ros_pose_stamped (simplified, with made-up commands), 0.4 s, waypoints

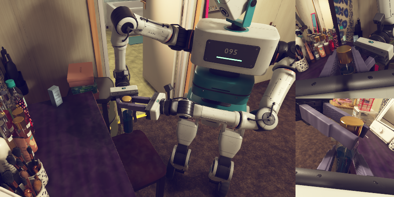R 403 -350 133, 77 51 -38, 55 -83 1, 48. L 384 -375 210, 2 -99 -13, -100 -2 0, 38. Camera 1011 -43 739, -76 -27 -59, -35 94 2
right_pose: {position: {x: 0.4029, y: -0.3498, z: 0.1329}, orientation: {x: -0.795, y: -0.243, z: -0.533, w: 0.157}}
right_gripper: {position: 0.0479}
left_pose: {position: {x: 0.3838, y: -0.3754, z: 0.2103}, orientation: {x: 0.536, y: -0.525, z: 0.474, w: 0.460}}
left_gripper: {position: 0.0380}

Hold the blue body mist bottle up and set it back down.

right_pose: {position: {x: 0.4025, y: -0.3499, z: 0.1319}, orientation: {x: -0.796, y: -0.243, z: -0.532, w: 0.156}}
right_gripper: {position: 0.0381}
left_pose: {position: {x: 0.3830, y: -0.3757, z: 0.2123}, orientation: {x: 0.537, y: -0.523, z: 0.473, w: 0.463}}
left_gripper: {position: 0.0770}
